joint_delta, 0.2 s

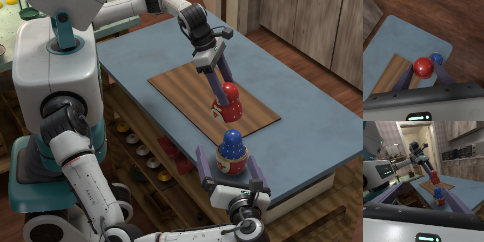R joints 29 55 3 72 -41 107 -48, 428 -339 280, 2 100 -7, 92 -5 -39, 128. L joints 95 14 -75 94 -102 90 49, 507 -37 233, 34 -20 -92, -50 -87 1, 67. Torso joints 291. Camera 185 -1261 1214, 11 75 -65, 98 -17 -3

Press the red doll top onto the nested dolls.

R500500500501500499500500 L517417497423496493489487
